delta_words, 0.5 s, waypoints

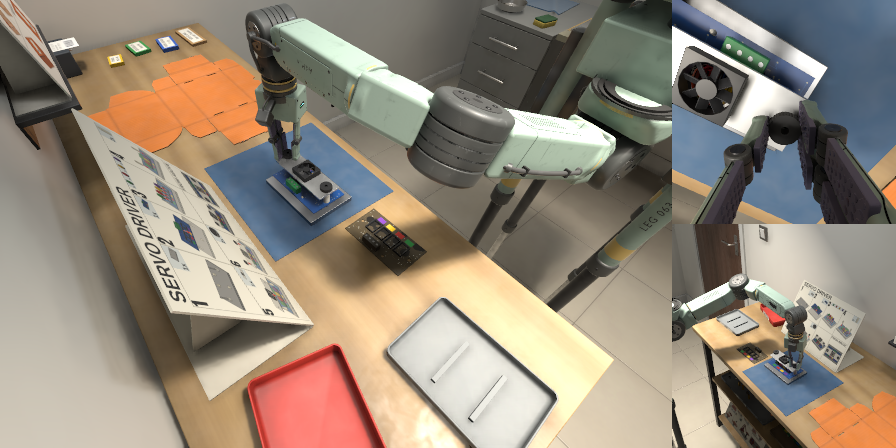R -101 481 593, 0 100 0, -94 0 34, 24. Base. Camera 564, 1 78 62, 100 -1 0

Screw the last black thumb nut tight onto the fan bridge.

R left 1 cw 63 close 4 B500500500
